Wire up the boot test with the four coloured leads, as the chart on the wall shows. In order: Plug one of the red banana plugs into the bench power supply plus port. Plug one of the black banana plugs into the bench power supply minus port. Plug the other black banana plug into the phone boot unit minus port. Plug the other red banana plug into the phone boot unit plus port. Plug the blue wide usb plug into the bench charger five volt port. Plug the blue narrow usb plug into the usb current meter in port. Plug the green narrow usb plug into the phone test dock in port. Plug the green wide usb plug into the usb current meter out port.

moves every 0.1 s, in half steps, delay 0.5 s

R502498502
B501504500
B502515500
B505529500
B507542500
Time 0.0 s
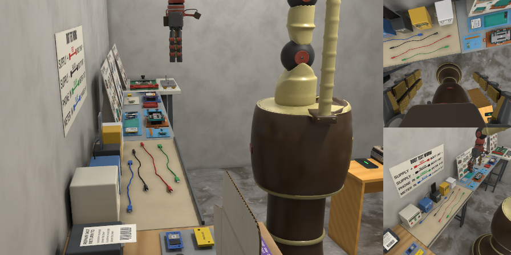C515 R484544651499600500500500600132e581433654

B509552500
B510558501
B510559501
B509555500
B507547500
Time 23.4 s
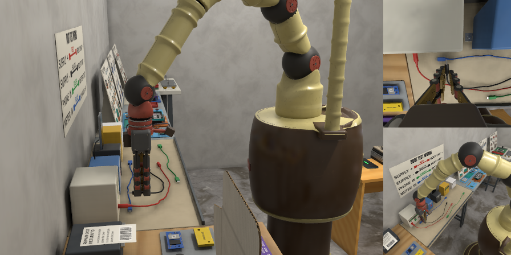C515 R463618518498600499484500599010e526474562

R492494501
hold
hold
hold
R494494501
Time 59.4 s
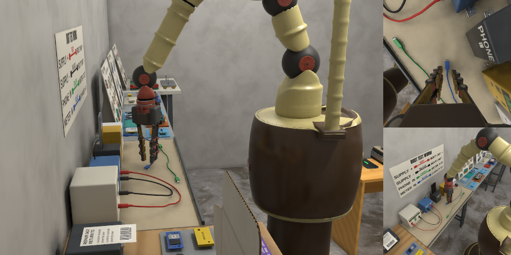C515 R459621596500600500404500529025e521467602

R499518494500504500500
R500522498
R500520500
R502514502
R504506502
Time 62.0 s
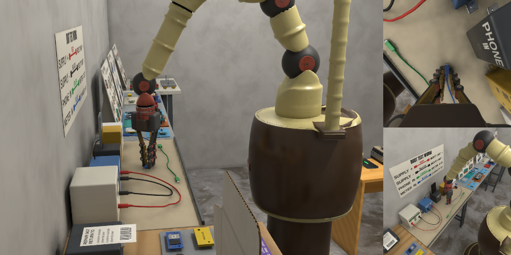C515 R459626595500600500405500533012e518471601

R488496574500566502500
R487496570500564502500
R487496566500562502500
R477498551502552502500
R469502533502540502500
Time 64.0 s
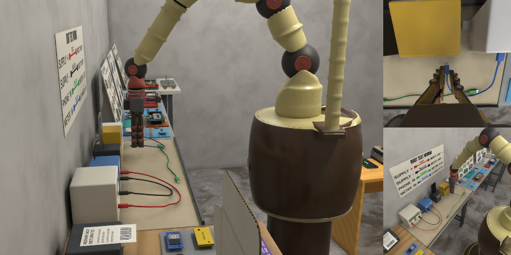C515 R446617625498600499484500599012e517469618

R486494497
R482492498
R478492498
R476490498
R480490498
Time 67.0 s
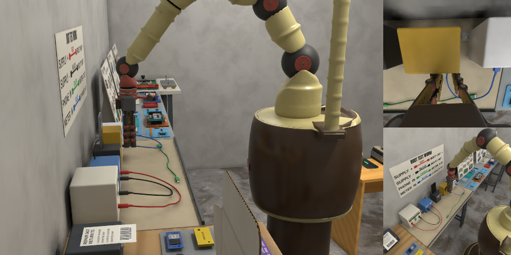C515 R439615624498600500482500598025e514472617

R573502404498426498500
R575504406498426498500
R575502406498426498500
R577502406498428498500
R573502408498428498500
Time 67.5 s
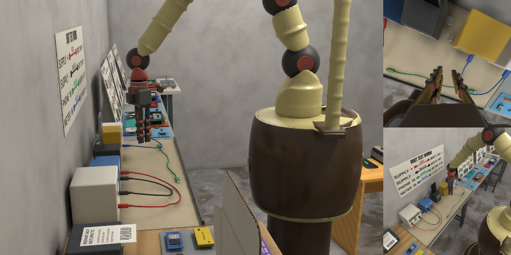C515 R452608612500600501445500584025e524462610

R568510417496432498500
R559520428496440498500
R543534449498454498500
R527546467498466500500e473526469
R514544484498480500500e469526477
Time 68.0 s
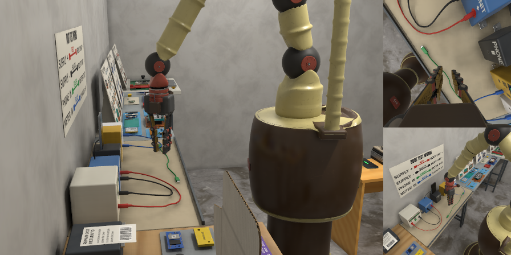C515 R474609583500600501403500524025e534456597

R507528493498490500500e477522488
R504512500498496500500e487514495
R504500502498498500500e492508497
Re494504499
hold
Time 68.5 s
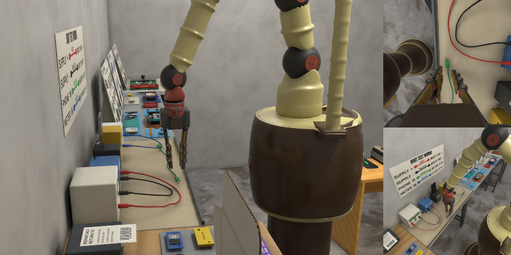C515 R485617568500600501402501482025e536458587

R500500502
R498506500
R496514500498502502500
R498520502
R500520502
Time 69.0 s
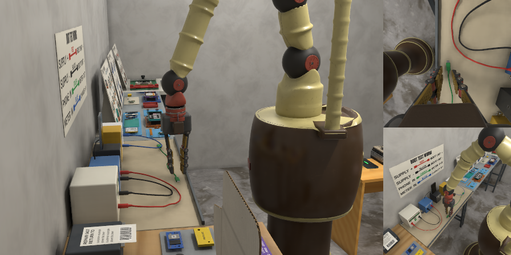C515 R486621567501600500403501477025e533460586

R502516502
R502508502
R502502502
hold
hold
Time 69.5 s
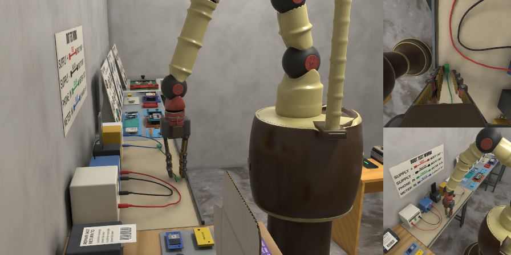C515 R485625567500600500403500477025e531463585

R502500502500500500475
hold
hold
hold
hold
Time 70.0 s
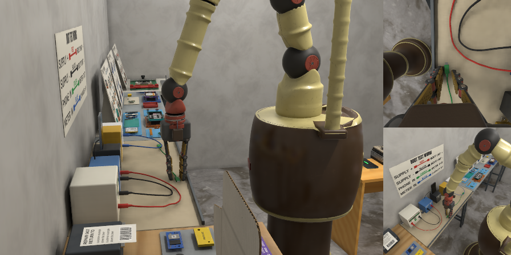C515 R485627567499600500403499477025e530464585

hold
hold
hold
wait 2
R500484504500504500500
R498464502500510500500
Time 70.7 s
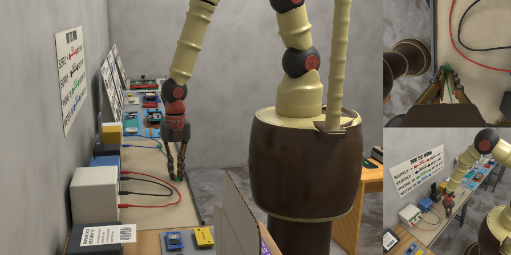C515 R485627567499600500403499477013e530464585

R489430495500518500500
R486412481502522498500
R478428440502506498500
R472462400500488498500
R463488397
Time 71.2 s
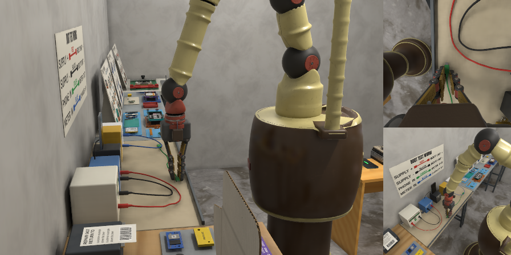C515 R485627567500600500402500478012e530464585

R452496429498502500500
R446496508498530500500
R444496580498558502500
R449494608498574502500
R458496599500576502500
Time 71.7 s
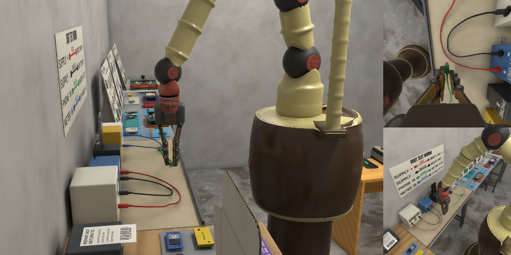C515 R481611556500600501401500485012e537457582

R470498576502574502500
R480498560502574502500
R485496554502576502500
R488496556500576502500
R486498556500574502500
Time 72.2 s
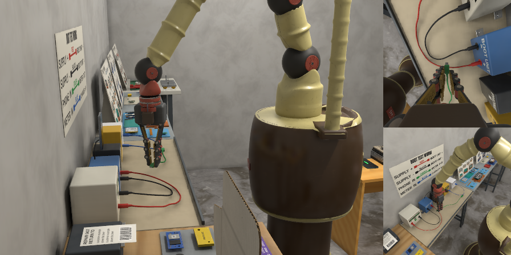C515 R468611557501600500401501512012e530461585

R483504552500572502500
R474516539502560502500
R468528523502546502500
R471528509502528502500
R480520502500514502500
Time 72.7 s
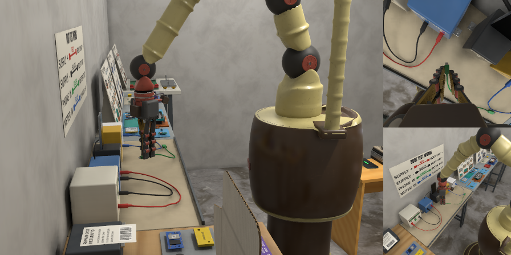C515 R460610577499600499437500578012e527461594

R492506501
hold
hold
R502496502500502500500
hold
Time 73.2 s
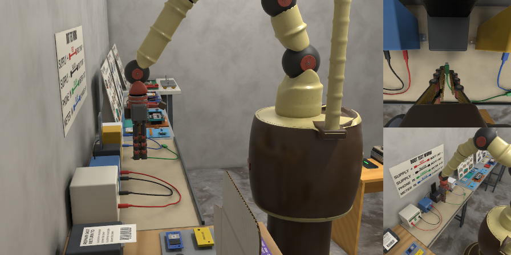C515 R453616585498600500481500598012e521466597

hold
R492498501
R482496500
R478496498498500500500
R478496498
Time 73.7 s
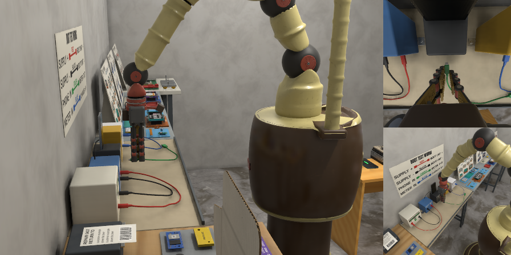C515 R451617585498600500484500599012e520467597

R482496500
R486494499
R486494499
R482492500
R480490498
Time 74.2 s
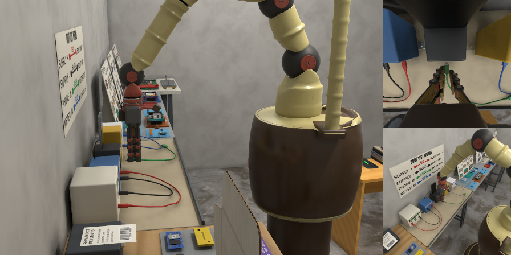C515 R448617585498600500484500599012e518469597

R478490498
R478490498
hold
hold
R492494501
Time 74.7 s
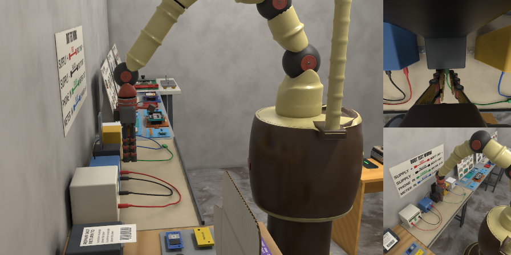C515 R445617584499600500484500599012e515471597

R498496502
R504498502
R508498503500500504500
hold
hold
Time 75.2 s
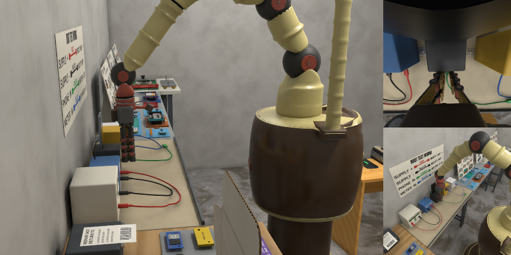C515 R444617584500600500484500599012e514472596

R508498503500500500513
hold
R506498503500500498500
hold
hold
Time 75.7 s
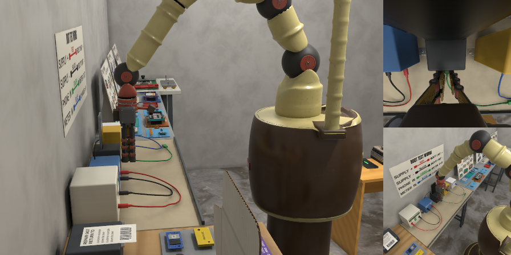C515 R444617584497600500484500599012e516470597

R504496502
hold
hold
R502496502500500500495
R508484503
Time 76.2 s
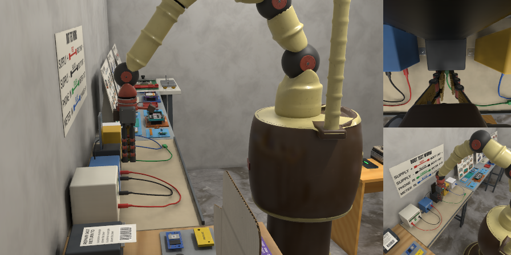C515 R444617584498600499483500599015e516470597

R515468507500502498500
R526452521500514496500
R539446542500530496500
R547466568500548496500
R549488585502562498500
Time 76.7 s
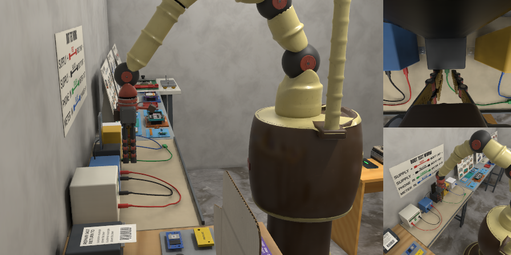C515 R445617584498600500483500599025e516470597

R548504594502570498500
R546504594502572498500
R548502594502570498500
R550502593502570500500
R550502593502570500500
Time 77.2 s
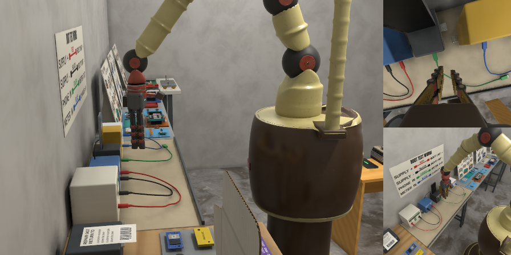C515 R453608595500600499510501599020e524462602

R547504590502568500500
R540510580502560500500
R535520567502550498500
R523534544502534498500
R515546525502520500500
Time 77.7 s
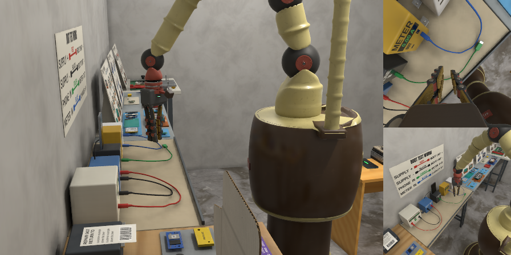C515 R466609620500600499569500573020e530458614

R507544509
R504530502
R502512500
hold
hold
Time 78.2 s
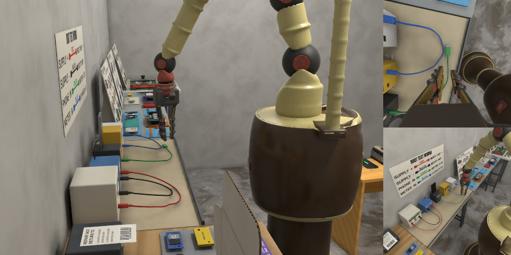C515 R474616637501600499594500535020e532459624

hold
hold
hold
R502496498
hold
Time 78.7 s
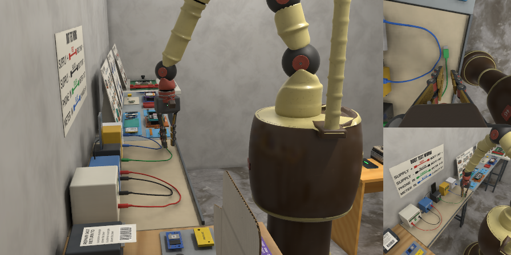C515 R474622638500600500594500533020e528463626

hold
R502498500
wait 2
R500506500500498500493
R500516502
R502520502500498500500
R502520500
R502514500
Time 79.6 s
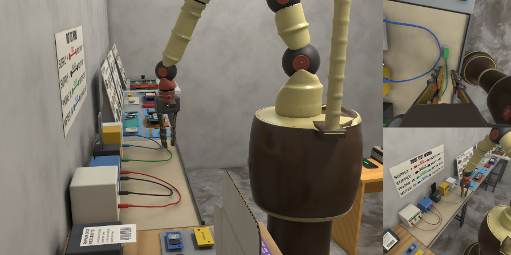C515 R474622638500600500594500534020e528463625

R502508500500500502484
R500502500
hold
R502498500
hold
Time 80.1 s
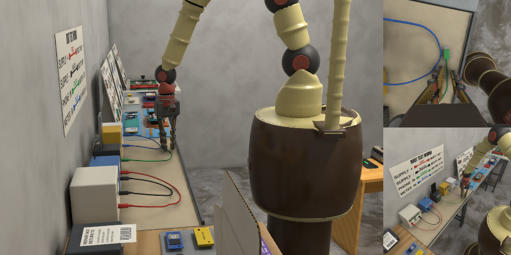C515 R474626638501600500594499535016e525466626

hold
R502496500
R504488500500504500500
R506480499500512500500
R510484497500528500500
